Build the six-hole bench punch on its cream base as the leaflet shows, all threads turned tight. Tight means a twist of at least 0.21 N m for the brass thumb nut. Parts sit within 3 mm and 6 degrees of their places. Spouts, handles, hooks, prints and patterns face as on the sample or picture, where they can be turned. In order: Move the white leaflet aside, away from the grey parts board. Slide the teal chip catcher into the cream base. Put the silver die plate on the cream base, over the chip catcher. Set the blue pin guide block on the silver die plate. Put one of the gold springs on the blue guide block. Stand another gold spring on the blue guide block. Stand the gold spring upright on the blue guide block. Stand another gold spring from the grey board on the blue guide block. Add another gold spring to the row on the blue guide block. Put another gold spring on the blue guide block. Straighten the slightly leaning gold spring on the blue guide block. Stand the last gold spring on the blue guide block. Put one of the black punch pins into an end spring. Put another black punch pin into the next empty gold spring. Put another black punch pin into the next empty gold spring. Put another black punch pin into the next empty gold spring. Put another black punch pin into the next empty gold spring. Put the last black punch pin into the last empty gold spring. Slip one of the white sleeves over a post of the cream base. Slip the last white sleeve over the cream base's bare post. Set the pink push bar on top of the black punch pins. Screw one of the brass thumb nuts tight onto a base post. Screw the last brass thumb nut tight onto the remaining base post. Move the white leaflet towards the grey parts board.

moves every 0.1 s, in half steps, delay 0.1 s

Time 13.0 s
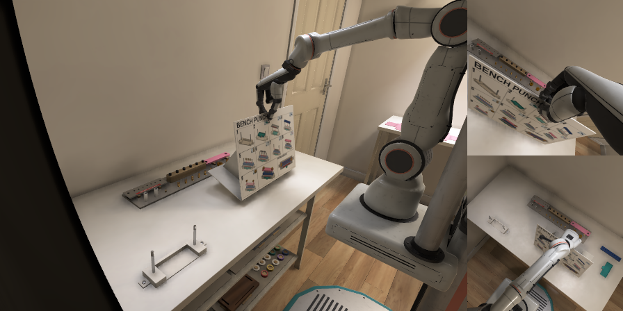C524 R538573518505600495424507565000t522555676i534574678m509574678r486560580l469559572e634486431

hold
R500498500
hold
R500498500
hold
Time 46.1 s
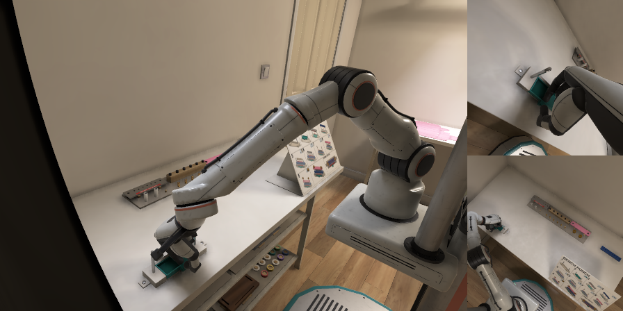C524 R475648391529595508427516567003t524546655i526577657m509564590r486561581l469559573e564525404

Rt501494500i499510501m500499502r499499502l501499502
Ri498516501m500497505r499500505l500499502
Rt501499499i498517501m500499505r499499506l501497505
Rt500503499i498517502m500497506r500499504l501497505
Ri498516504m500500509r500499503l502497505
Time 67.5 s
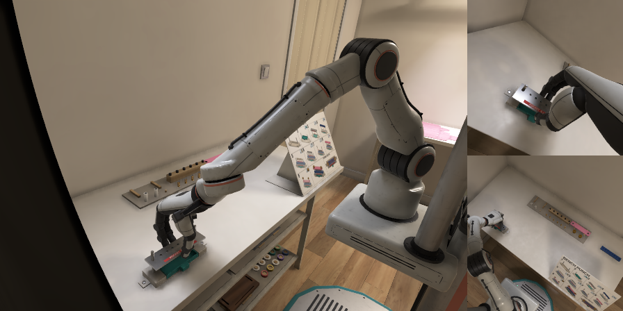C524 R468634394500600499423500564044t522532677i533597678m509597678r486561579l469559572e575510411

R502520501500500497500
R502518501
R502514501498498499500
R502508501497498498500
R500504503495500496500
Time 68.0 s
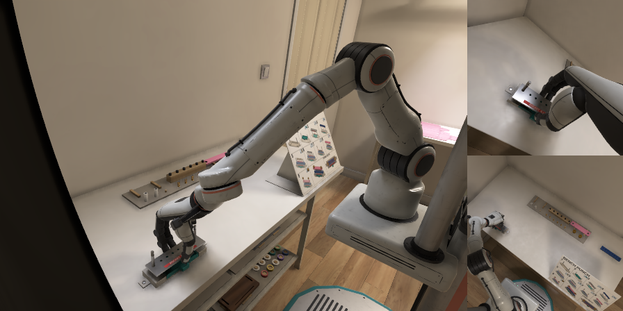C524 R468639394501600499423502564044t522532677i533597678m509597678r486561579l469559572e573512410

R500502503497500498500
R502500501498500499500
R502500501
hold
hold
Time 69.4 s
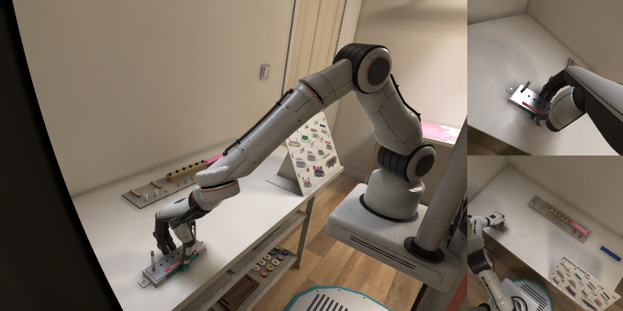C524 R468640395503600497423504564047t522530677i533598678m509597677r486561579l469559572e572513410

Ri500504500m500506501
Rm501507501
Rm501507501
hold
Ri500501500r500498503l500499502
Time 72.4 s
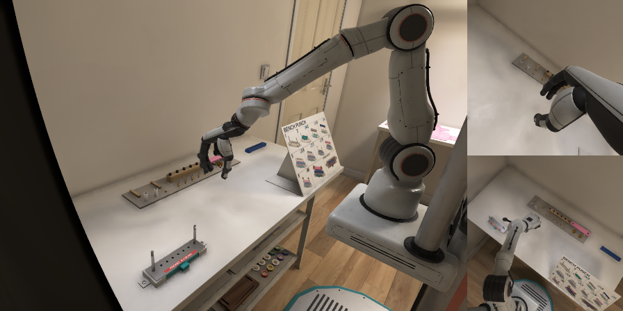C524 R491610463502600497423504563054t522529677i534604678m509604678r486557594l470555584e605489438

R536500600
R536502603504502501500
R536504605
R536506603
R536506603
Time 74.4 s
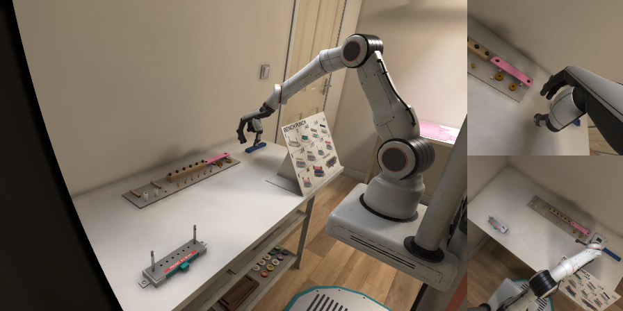C524 R528625577501600498423502564054t522529677i534604678m509604678r486557594l470555584e602507484

R532528595504502501500
R533528597
R530526590
R528524581
R522520566503500502500
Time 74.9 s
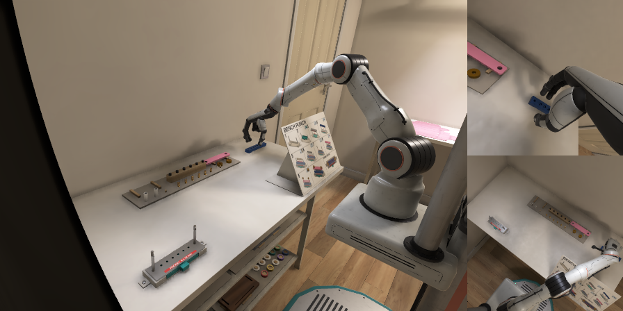C524 R536632601501600498424502564054t522529677i534604678m509604678r486557594l470555584e603524501

R515512548
R512508533
R505502517
R501500506
hold
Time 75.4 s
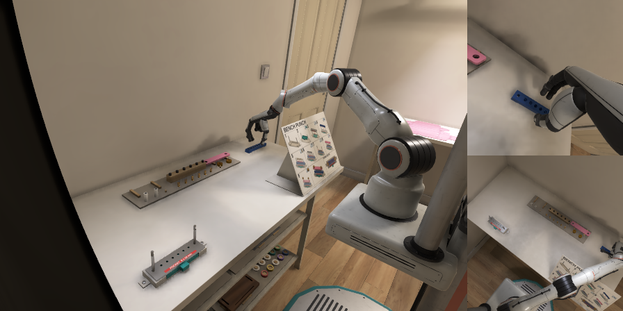C524 R541637616500600499423501564054t522529677i534604678m509604678r486557594l470555584e604535509

hold
hold
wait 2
R498498493
hold
hold
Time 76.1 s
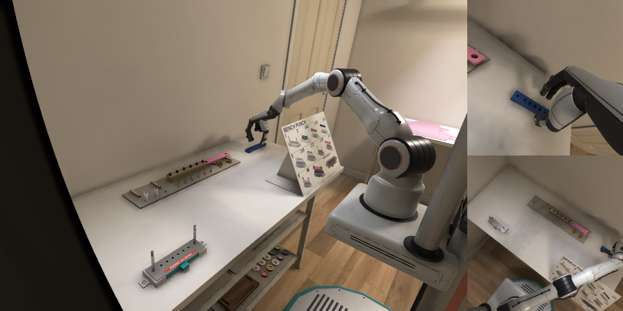C524 R540637616500600500424500564054t522529677i534604678m509604678r486557594l470555584e604535508

hold
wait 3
R502504497t500505500i500496500m500495500
R504514498
R504526498t500505500i500496500
R502530497t500504500i500496500m500496500
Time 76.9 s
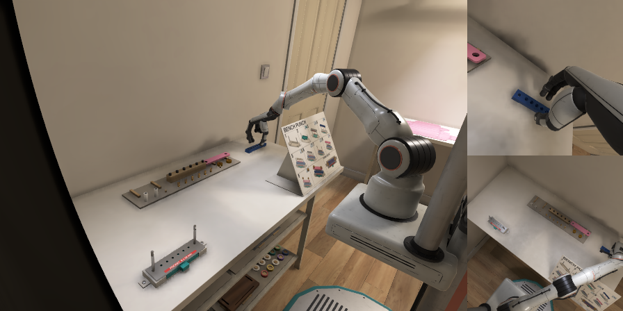C524 R541639615500600499424500564046t522533677i534600678m509600678r486557594l470555584e604535509

R501524496t500503499i500499500m500499500
R500516497t500512497i499495499m500494498r500501497l501501497
R501506498503502500500t500501500i500499500m500499500r499500500l501500500
R501500498t500508499i500495499m500496499r500500498l500500499
R500496497500500500500t501514496i500492498m500493498r500500496l500500497
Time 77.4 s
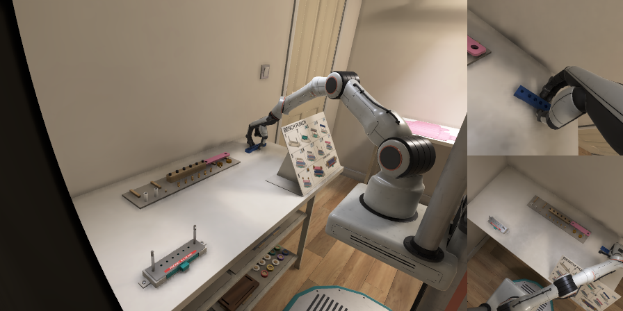C524 R541645615500600500424500565034t522540676i533596677m509595677r486557592l470556583e603537510

Rt501517495i499491498m500491497l501501496
Rt499491502i500504502m500504502r500500503l500500502
Rt499487503r500500503l500500503
Rt499490503m500504502r500500504l500499504
Rt501509499i500495499m500495499r500500499l501500500
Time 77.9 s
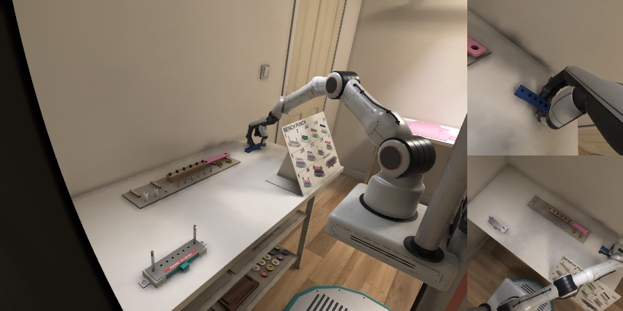C524 R541644615500600500424500565038t521537676i533596678m509596678r486557592l469556583e603537510

Rt500503500i500498500m500499500r499500500
Rt500506500i500494500m500495500r500500501l500500501
R501498498t500502500i500496500m500496500
Rt500504500i500494500m500495500
Rt500501500i500499500m500495500
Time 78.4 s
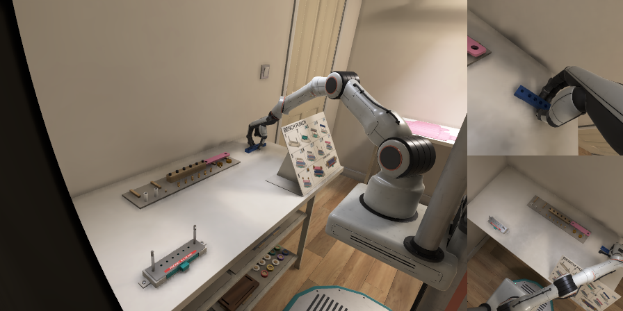C524 R541644615500600500424500565027t521543677i533591678m509591678r486557593l470555585e603537510

Rt501508498i500495499m500497499r500500499l501500499
Rt502519495i499491497m500493497r500500496l501500496
Rt503528490i498486495m499489494
Rt502527491r500500496l501501496
Rt502527491i498486496m499488495r500500496l501501496
Rr500500496
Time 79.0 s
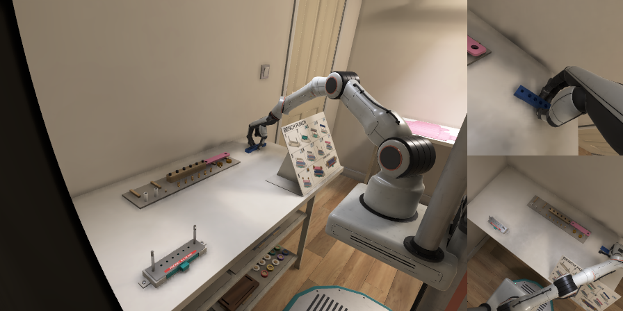C524 R541645615500600500424500565022t522545676i534589678m509589677r486557590l470556581e603537510

Rr500501496l500501497
Rr500501496l500501497
hold
R500490497r499501496l500501497
R500480497
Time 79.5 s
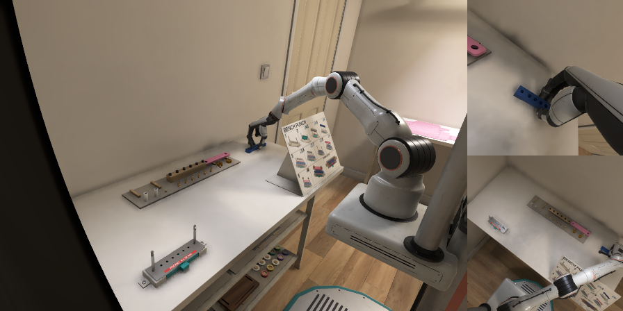C524 R541645615500600500424500565022t521545676i534588678m509589677r487558584l470558576e603537510

R498464493
R495450483t503527491r500502498l500501498
R488448457
R478456431
R473464412i498485495r499502499
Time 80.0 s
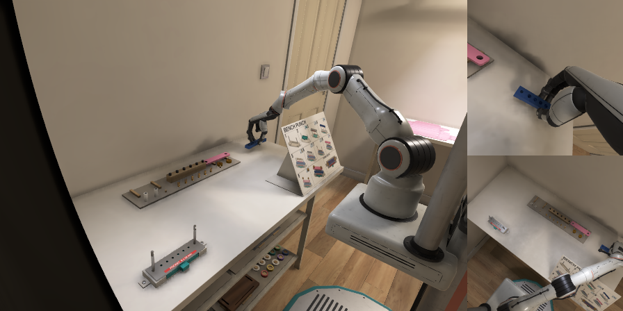C524 R539636611500600500424500565022t521545676i534588678m509589677r486559580l469559572e604529505

R471466405
R468466398
R467468397
R468468398
R469470401
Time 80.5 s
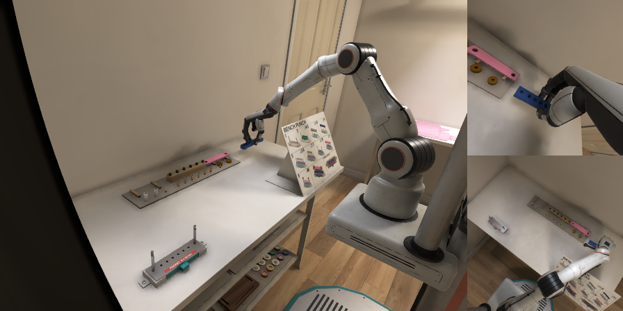C524 R531627586500600501424499565022t521545676i534588678m509589677r485561579l469559572e602511489

R469472401
R467474400
R467474397
R467476400
R469478401
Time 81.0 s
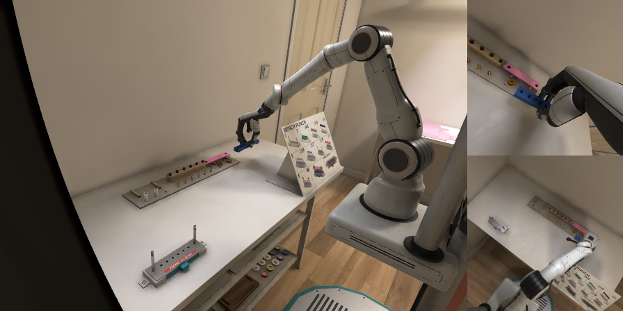C524 R522620559500600501424499565022t521545676i534588678m509589677r485561579l469559572e603499472

R469480401
R467482400
R468484398t504527491i497485495
R468486398
R467486397
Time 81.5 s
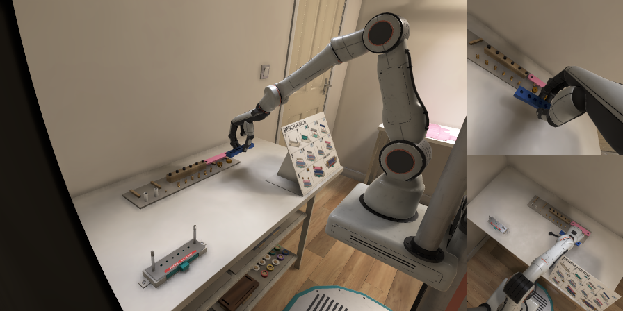C524 R514616532500600501424499565022t521545676i534588678m509589677r485561579l469559572e606492457

R466488399
R467490397
R468492395
R468490398
R468492398
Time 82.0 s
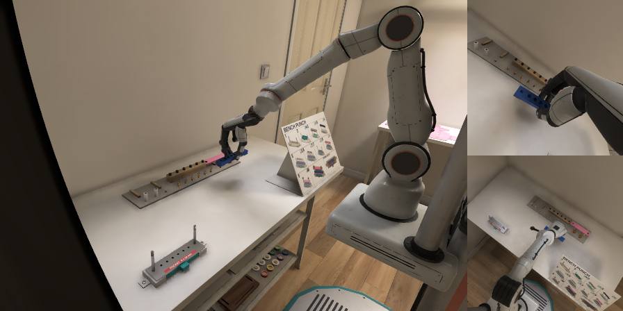C524 R505613507500600501424499565022t521545676i534588678m509589677r485561579l469559572e608489446

R468492398
R470496397
R468498398
R468500398
R468502398
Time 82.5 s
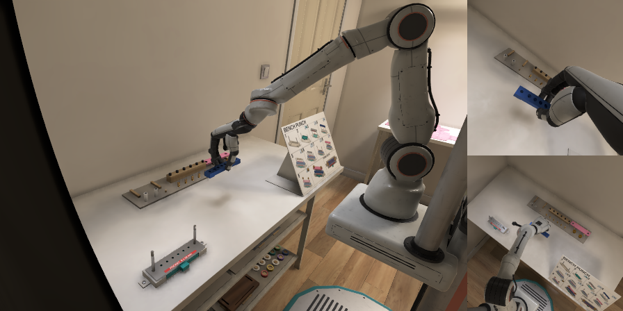C524 R496612477500600501424499565022t521545676i534588678m509589677r485561579l469559572e607489439

R469502401
R469504401
R468506398
R470508402
R470508400
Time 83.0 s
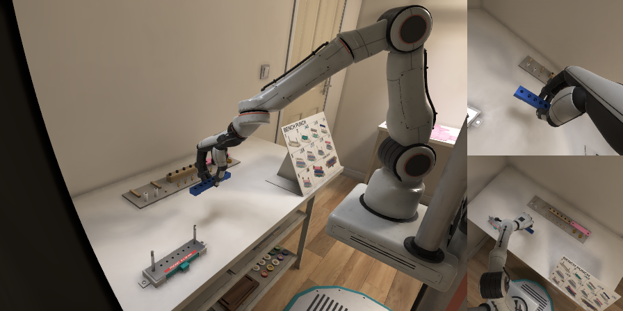C524 R487613452500600501424499565022t521545676i534588678m509589677r485561579l469559572e601491433

R470510400
R468512398
R469512404
R471512405
R471512408
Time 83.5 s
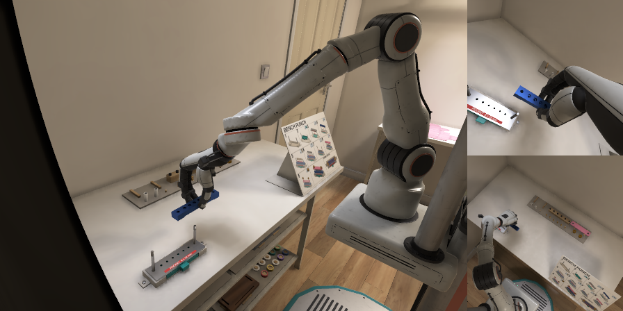C524 R477617421500600501424499565022t521545676i534588678m509589677r485561579l469559572e590496424

R475510419
R480506435
R488504454
R492502471
R497500485
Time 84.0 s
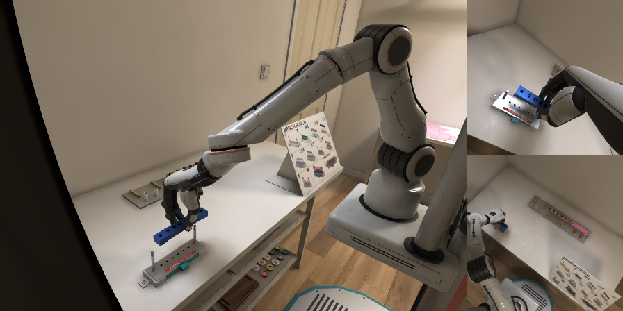C524 R471620401500600501424500565022t521545676i534588678m509589677r485561579l469559572e583502415

hold
R502496501497500500500
hold
hold
hold
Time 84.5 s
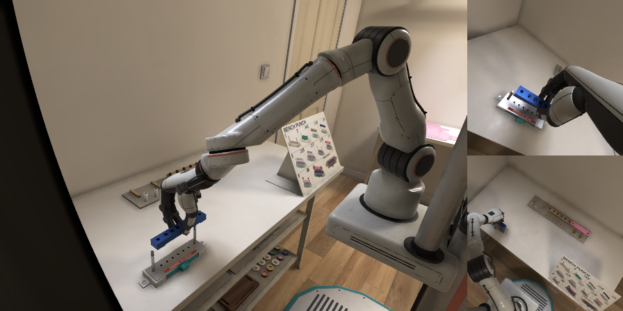C524 R470620399500600500424500565022t521545676i534588678m509589677r485561579l469559572e582503415

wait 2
R505498504
hold
R503496502
hold
R502496501
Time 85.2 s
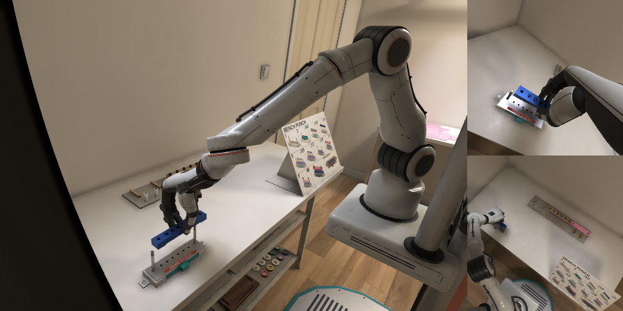C524 R471620400500600499424500565022t521545676i534588678m509589677r485561579l469559572e582503415

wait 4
R498498493502500501500
R492500484
R487502477502502501500
R488504480
R494506488
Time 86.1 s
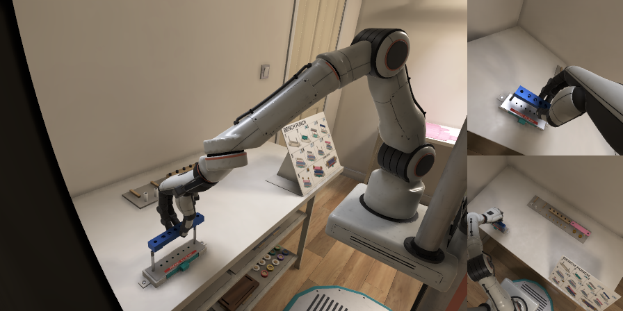C524 R469621397499600500425499566022t521545676i534588678m509589677r485561579l469559572e580505413

R498506496
R502508501499500502500
R503508502498500503500
hold
hold
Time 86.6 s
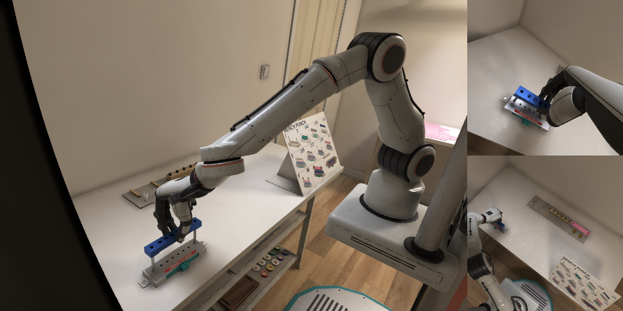C524 R467623395499600500425499566022t521545676i534588678m509589677r485561579l469559572e579506412

hold
R503498500
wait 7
R503498500502500501500
R503502500505500504500
R504504498505500507500
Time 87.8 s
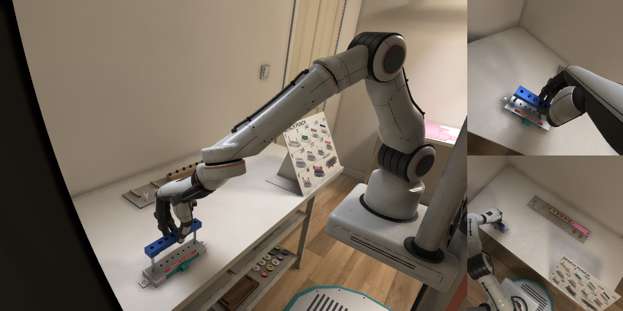C524 R467624395498600500425498566022t521545676i534588678m509589677r485561579l469559572e579506412

R506504499503500505500
R506502499502500504500
R504502498503500502500
R504504498
R503504500
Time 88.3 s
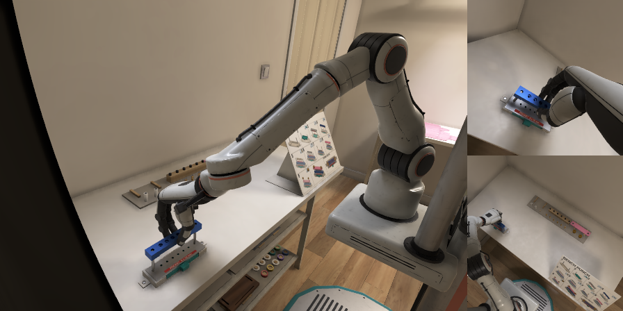C524 R468626395494600504425493566022t521545676i534588678m509589677r485561579l469559572e579507410

R503504500498500499500
R502502501
R502502501497500498500
R500500503497500498500
hold
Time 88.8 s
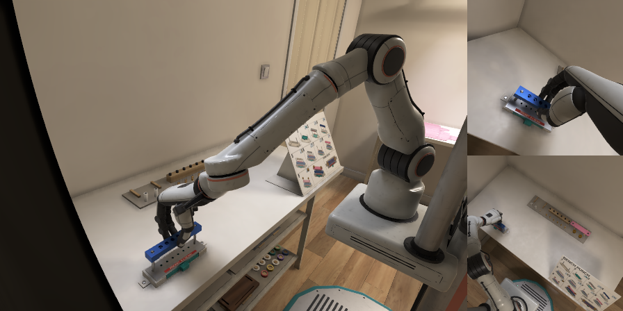C524 R468627395495600502425495566022t521545676i534588678m509589677r485561579l469559572e578507410

hold
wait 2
Ri497484494m500489496
hold
hold
R502504501498500499500
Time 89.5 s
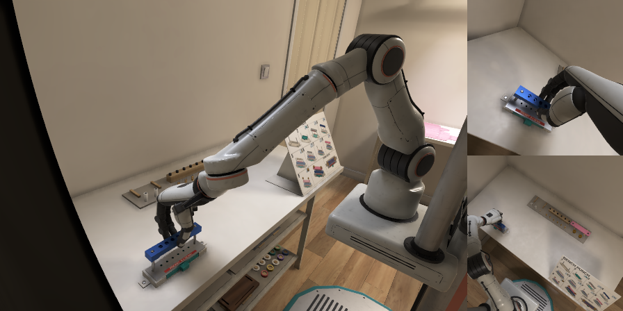C524 R468627395496600502425495566022t521545676i533588678m509589678r485561579l469559572e578507411

R502510501497500498500
R500512503497500495500
R500510503
R502506501
hold
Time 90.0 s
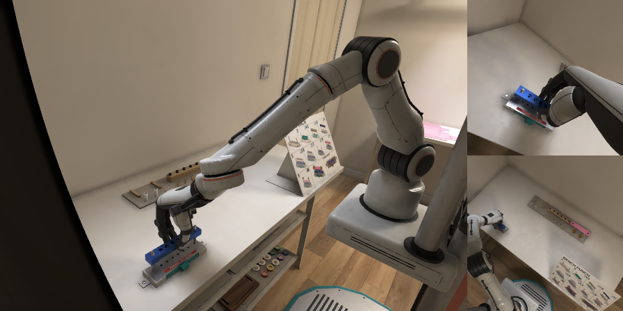C524 R467630395499600500425499566022t521545676i533588678m509589678r485561579l469559572e576509411

hold
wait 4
R502506501
R502516501501502498500
R502526501
R501530498502500497500
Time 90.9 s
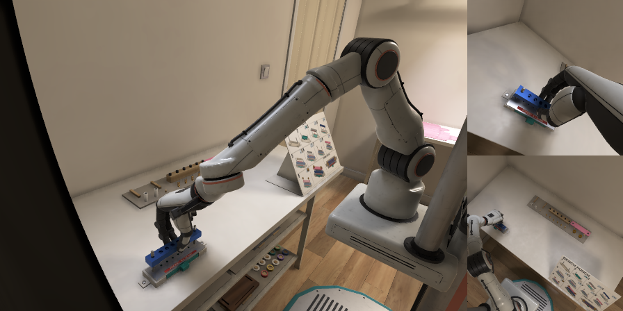C524 R467632395499600501425499566022t521545676i533588678m509589678r485561579l469559572e575510410

R500526500
R502518501
hold
hold
hold
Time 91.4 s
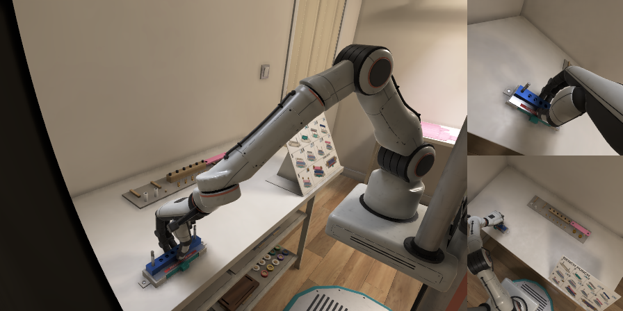C524 R467639395501600502425499566022t521545676i533588678m509589678r485561579l469559572e572513409

hold
R503498500t502514496i499492498m500494498
Rt500499500i500499500m500499500
Ri500501500m500501500
Rt500499500i500502500m500502500
Rt500499500i500502500m500503500
Rt500498500i500503500m500503500
Rt500495500i500504500m500504500r500498505l501498504
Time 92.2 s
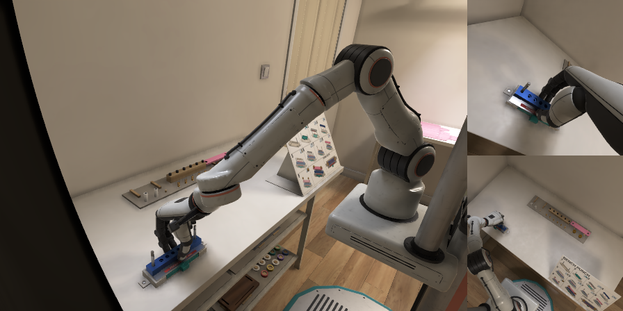C524 R467639395500600502425499566028t521542677i533591678m509592678r485561579l469559572e572513409

hold
Rt500497500r500497510l501497508
Ri500501500l500499505
Rr500500505
Rr500500503l501500502
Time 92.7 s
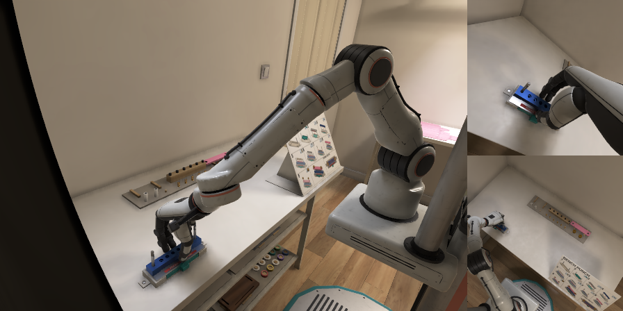C524 R467639395500600502425499566036t521538677i533595678m510595678r486557589l469556580e572513409

Rr500500503l501500502
Rr500500503l501500502
Rr500500502l500500502
R502494501l500500502
R502486501r500499501
R502470501l501499501
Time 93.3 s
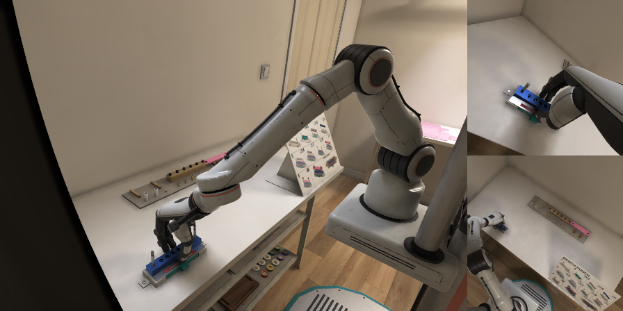C524 R467639395500600502425499566036t521537677i533595678m510595678r486558593l469556583e572513409

R502456501
R503438500
R503426500
R503414500
R502412501
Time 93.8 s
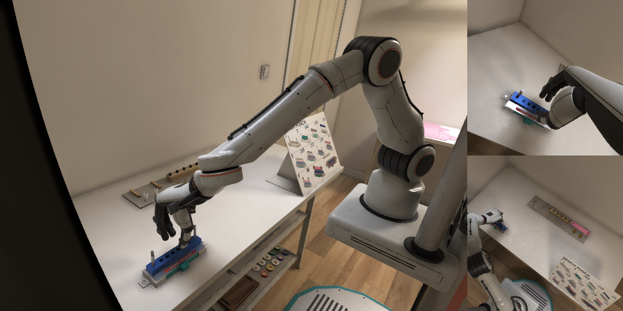C524 R467626395500600502425499566036t521537677i533595678m510595678r486557594l470555584e577508411

R502422501
R502434501
R502452501
R502466501
R502480501
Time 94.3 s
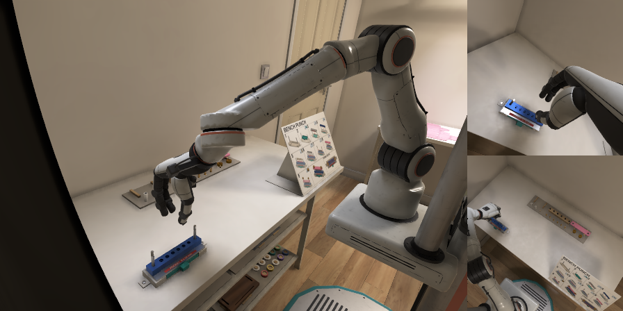C524 R468607395500600501425499566036t521537677i533595678m510595678r486557594l470555584e584502414

hold
hold
hold
R503502500
R503514500e498516499
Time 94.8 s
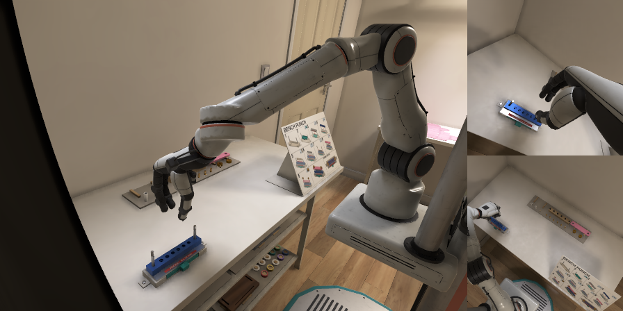C524 R468604395500600502425499566036t521537677i533595678m510595678r486557594l470555584e584502414

R502530501e498534499
R502544501e497544500
R502550501e496546499
R502548501e496544499
R502540501e498542499
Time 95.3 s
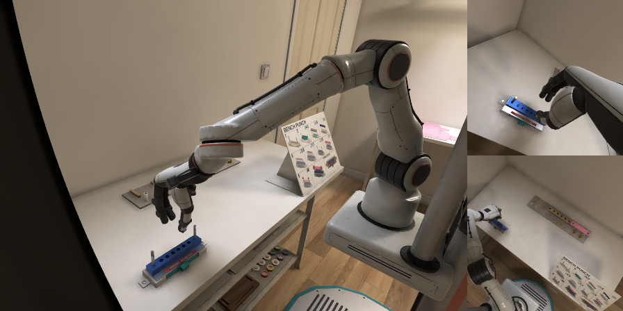C524 R467614395501600502425499566036t521537677i533595678m510595678r486557594l470555584e584510414

R502536501e500540500
R503536500e500540500
R503538500e498542499
R502534501e500542500
R502524501e503538502
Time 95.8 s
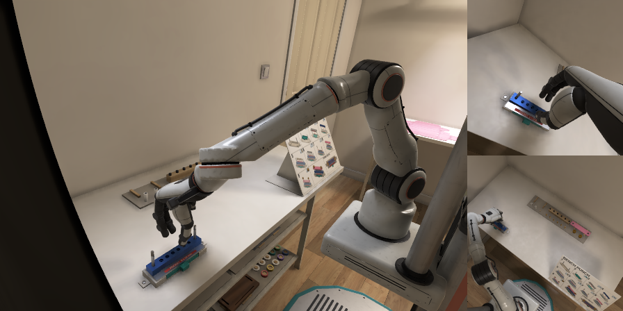C524 R468626395501600502425499566036t521537677i533595678m510595678r486557594l470555584e584521414

hold
hold
hold
hold
hold
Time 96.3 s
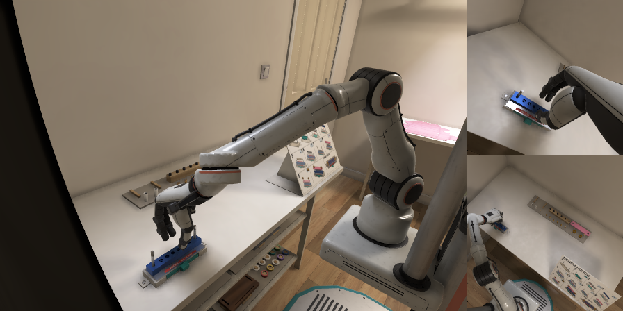C524 R468628395500600502425499566036t521537677i533595678m510595678r486557594l470555584e584526414

Ri500501500
Rt500494501i499510502m499494496
Rt500477503i497528503m498476477
Rt501461501i494538501m498467452
Rt501459499i493540497m500477445
Rt501468496i492527495m501494458
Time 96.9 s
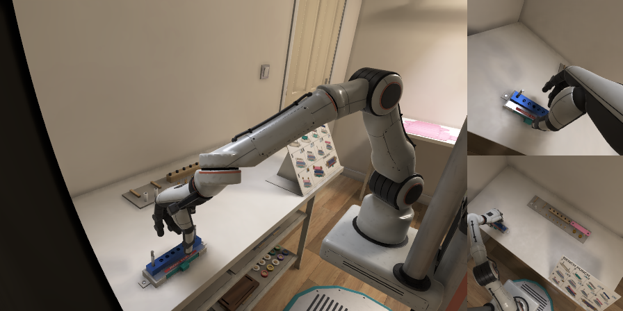C524 R468628395500600502425499566067t521508679i529628681m507565641r486557594l470555584e584526414

Ri494513496m501499479
Rm501498490
Rm500498493
hold
Rm500501498
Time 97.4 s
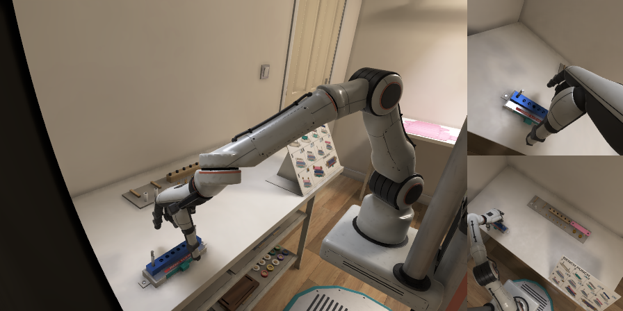C524 R468628395500600502425499566099t522484675i522648676m509561607r486557594l470555584e584526414

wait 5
R497498510t499510502i499488502
R491498521t499516502i499482502
R485500532t500515501i500484501
R481500536t500510500i501489500
R479500542500500503500t500509499i500489500
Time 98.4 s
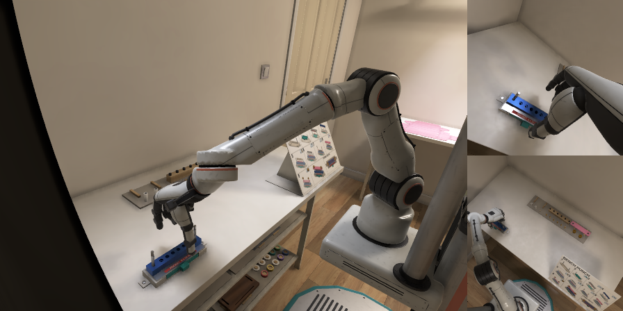C524 R465628399501600502425499566077t521499677i521631678m509562606r486557594l470555584e583526415

R479500542t500511500i500488500
R482500545t500511500i500488500
R482498542t500511500i500488500
R484498543t500510500i500488500
R484498543502500504500t500509500i500488500
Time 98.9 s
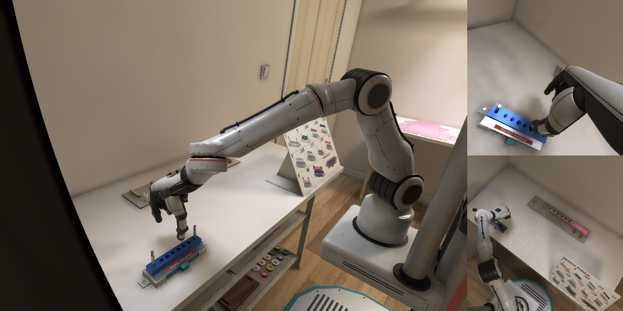C524 R459629410500600502425499566053t522514677i521614678m509562606r486557594l470555584e580527419

R485500544t500510500i500488500
R487500546t500510500i500488500
R487500546502500501500t500510500i500487500
R488498544t500511500i501487500
R490498545t500511500i500494500
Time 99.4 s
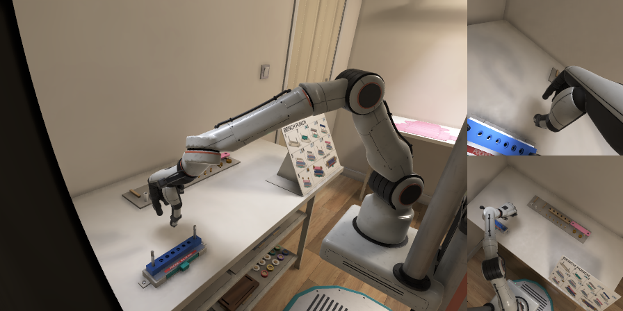C524 R455629422499600503425497566028t522529677i522595678m509562606r486557594l470555584e578528423

R491498547500500503500t500512500i500495500
R494500546t500512500i500497500
R496500547502500504500t500505498i501491498m500500499r500500499
R497500546t500501500i500499500m500500499r500501500
R498498547t500502499i500498499
